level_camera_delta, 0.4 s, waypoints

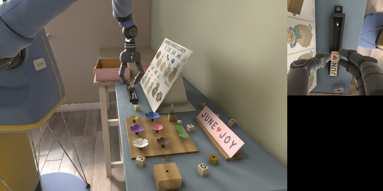R -67 364 1091, 0 100 0, -99 0 -17, 18, tips 0 -21 176, 15 18 178, -15 20 178. Camera 1235, 0 38 93, 100 0 0

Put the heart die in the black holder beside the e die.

R500503500500500500485t500503499i500497499m500498499
